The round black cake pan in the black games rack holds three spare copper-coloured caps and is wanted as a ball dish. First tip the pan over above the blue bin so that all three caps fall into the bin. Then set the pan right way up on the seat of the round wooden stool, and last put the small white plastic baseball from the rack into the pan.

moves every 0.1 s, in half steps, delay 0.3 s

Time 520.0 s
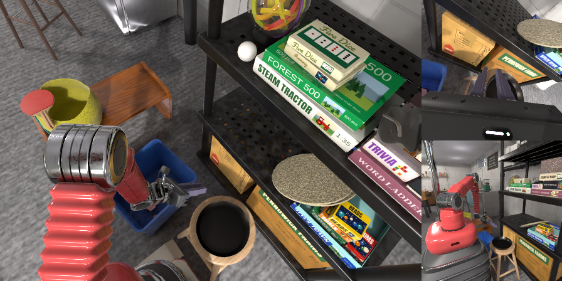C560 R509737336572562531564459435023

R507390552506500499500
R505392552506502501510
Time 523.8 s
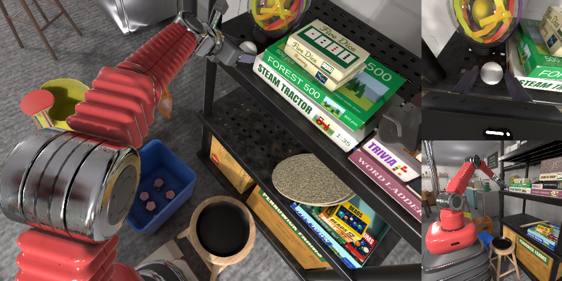C560 R541633408565556551562500421072

R500498500500500500497
hold
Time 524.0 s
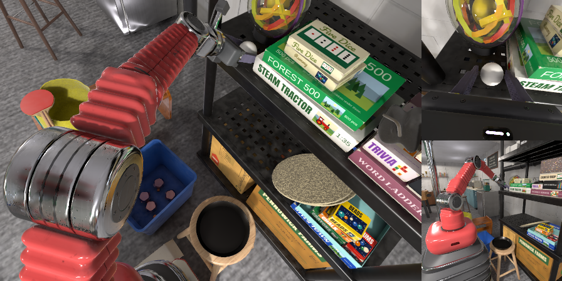C560 R542633409565556551562500421072

hold
R498498500500500500497
hold
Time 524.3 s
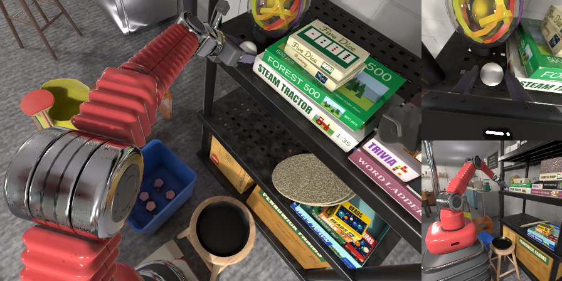C560 R542633409565556551562500421072

R500498500500500500497
hold
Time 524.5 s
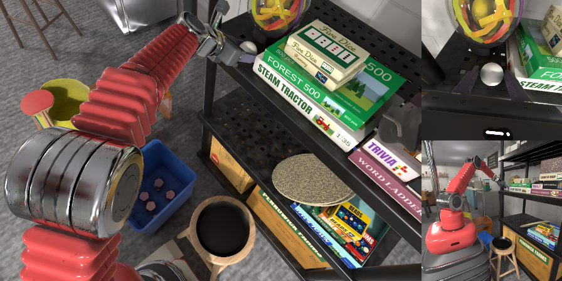C560 R542633409565556551562500421066

R500496498500500500497
hold
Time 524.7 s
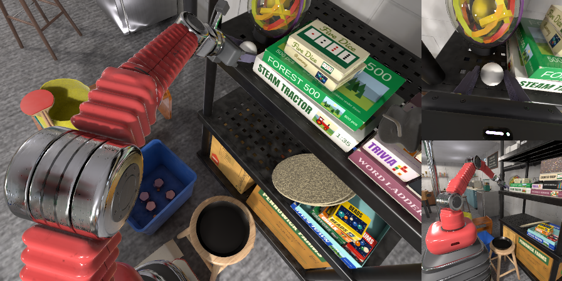C560 R542633409565556551562500421063

R498496500500500500497
hold
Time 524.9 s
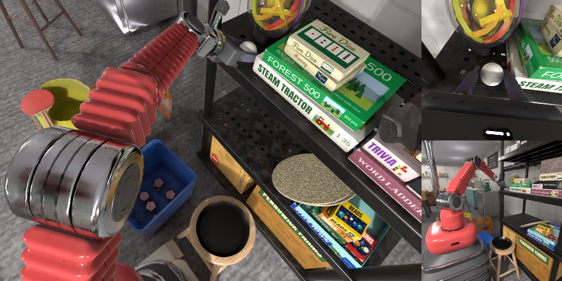C560 R542633409565556551562500421060

R500498500
R498490498
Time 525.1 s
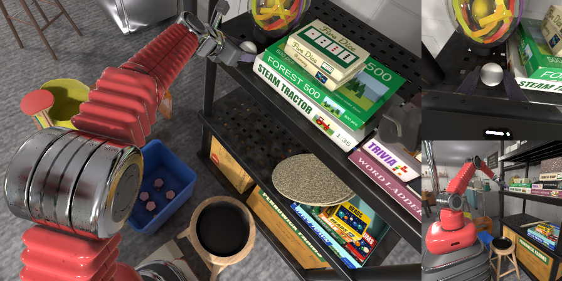C560 R542633409565556551562500421059

R493476493
R487464492
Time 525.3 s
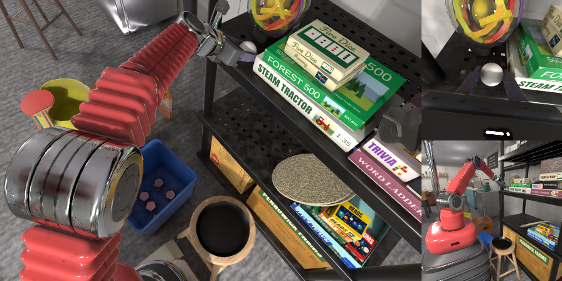C560 R542633409565556551562500421059

R486462489
R489472492
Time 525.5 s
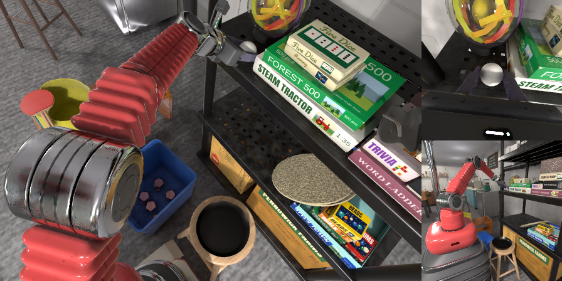C560 R542632408565556551562500421059

hold
hold
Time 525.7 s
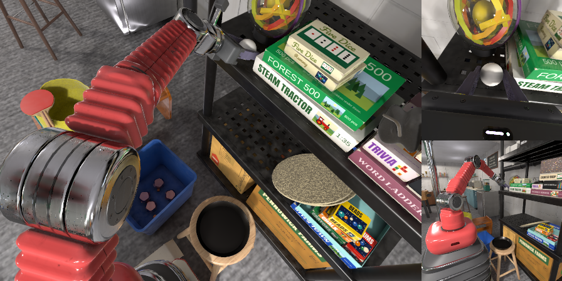C560 R540629408565556551562500421059

hold
R500496500
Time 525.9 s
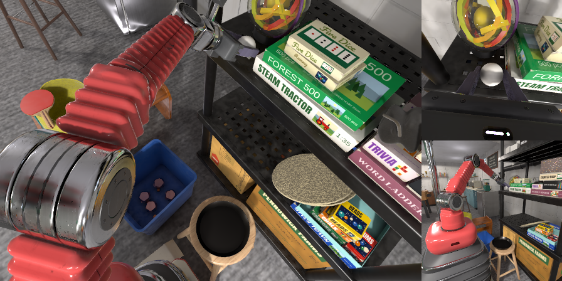C560 R539626407565556551562500421059

R498496498
R490496490
R473494479
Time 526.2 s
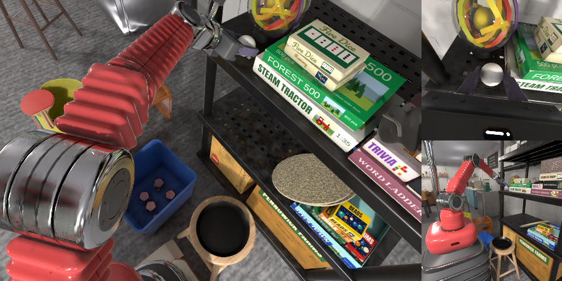C560 R539626407565556551562500421059

R449492460
R429492444
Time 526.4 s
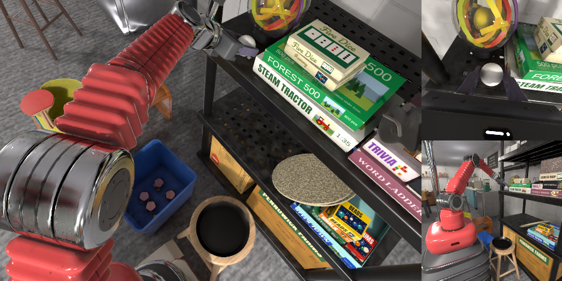C560 R539626406565556551562500421059

R415492433
R412498427
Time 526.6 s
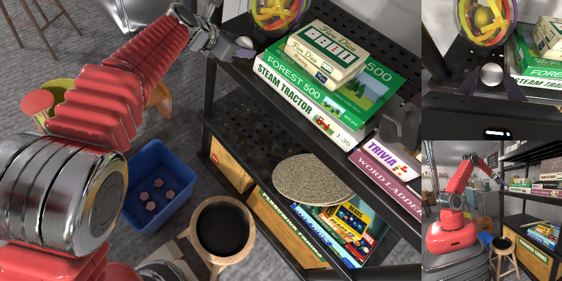C560 R535626403565556551562500421059

R417510419
R428526415498502500500
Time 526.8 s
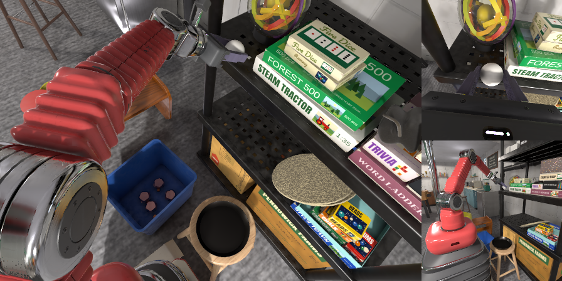C560 R526625396565556551562500421059

R449546413498504502500
R469566415498506502500
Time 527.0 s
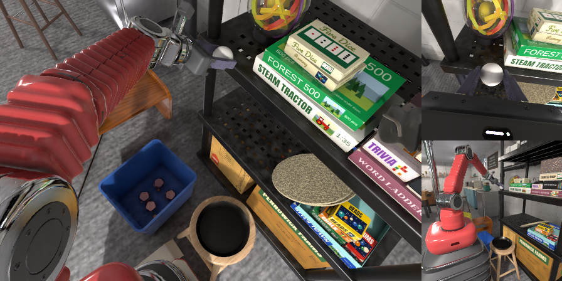C560 R518626388565555552562500422059

R493582419498506502500
R508590426498506502500
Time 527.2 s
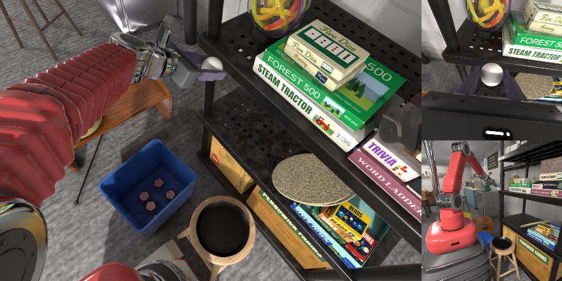C560 R512630380566556551561500421059

R517592432500506502500
R520594435500506502500
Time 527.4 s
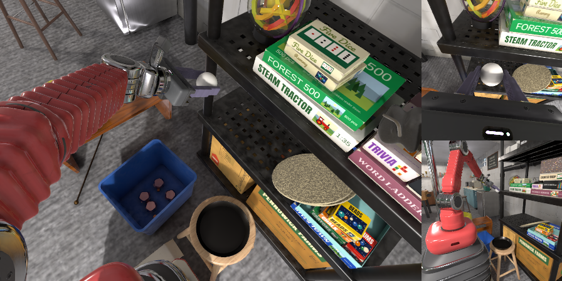C560 R510638371566556549560500420059

R522594435498506500500
R522592435498506500500
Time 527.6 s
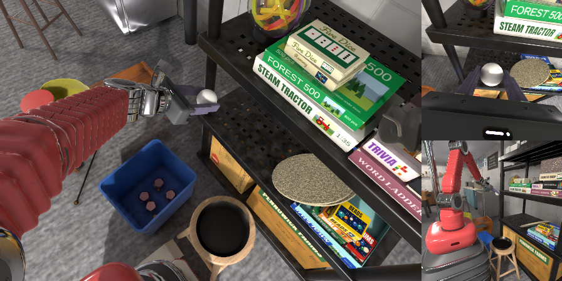C560 R512647364567556548558500419059

R523594433498506502500
R525594433500506502500
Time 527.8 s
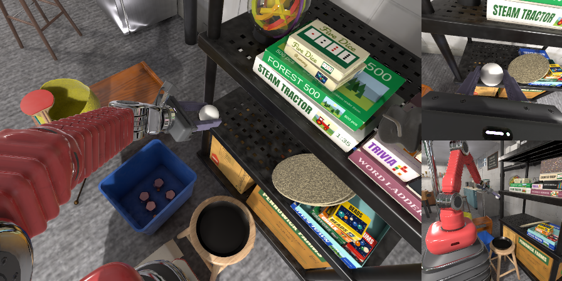C560 R514657358568557547557500418059

R522594435500506502500
R522594435500506500500
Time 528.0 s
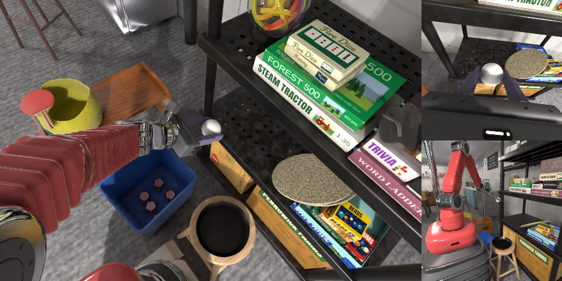C560 R517667351569557545555500416059

R522592435498506500500
R522594435498506502500
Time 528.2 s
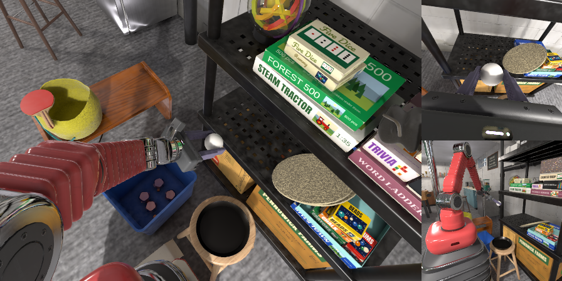C560 R519677344569558544553500415059

R522592435500506502500
R522594435500506500500
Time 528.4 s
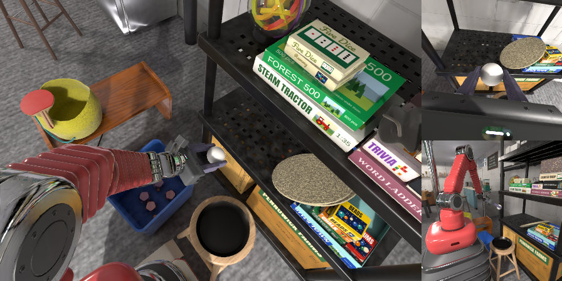C560 R521686338570558542552500414059

R523594433500506500500
R521594433498504502500
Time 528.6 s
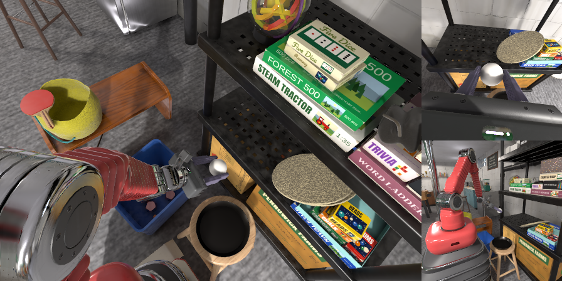C560 R524696331570558541550500413059

R523592433498506502500
R522594435
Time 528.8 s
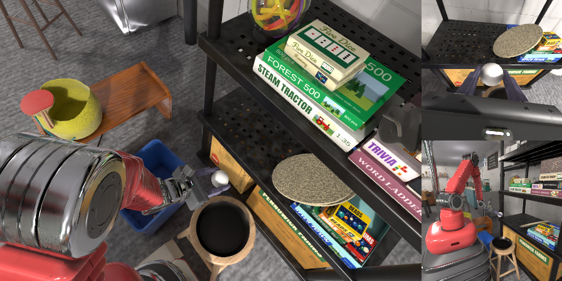C560 R526706325571558539548500412059

R522596439500506500500
R519598442
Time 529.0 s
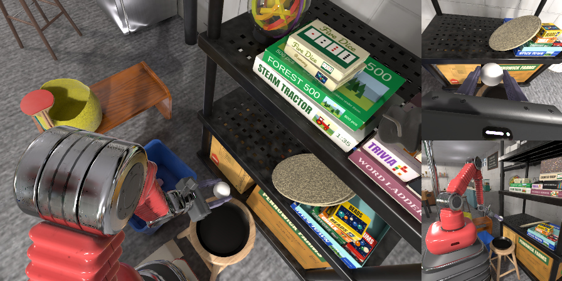C560 R528715318571559538547500412059

R515602450500504500500
R514606456500504500500
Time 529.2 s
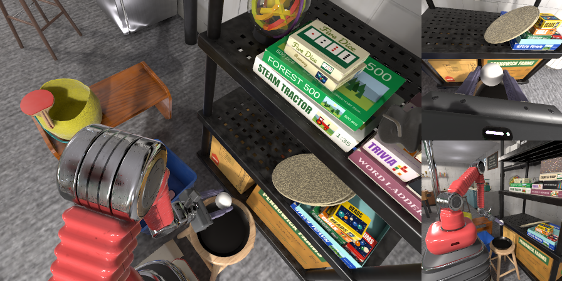C560 R531725312572559536545500411059

R510608467
R508608477
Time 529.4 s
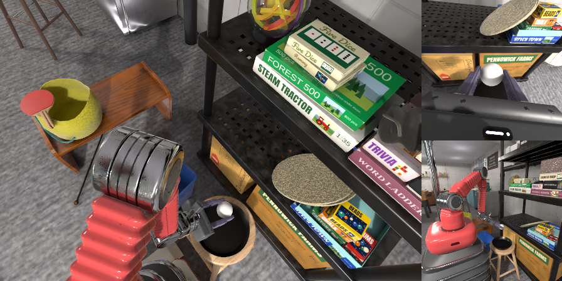C560 R532735306572559535544500410059

R505600487
R501588494500500502500
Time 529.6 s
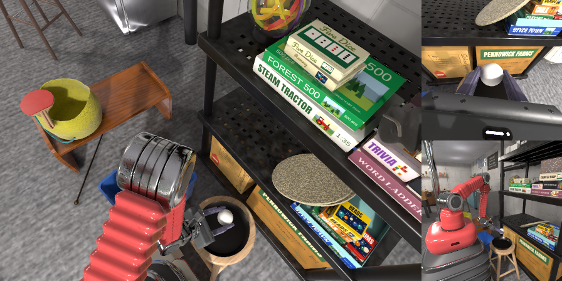C560 R534747303573559534543500410059

R499570496
R498554498
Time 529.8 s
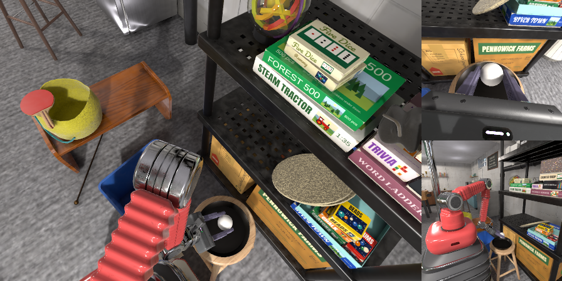C560 R534757301573559534543500410059

R500538500
R500526500500500500500
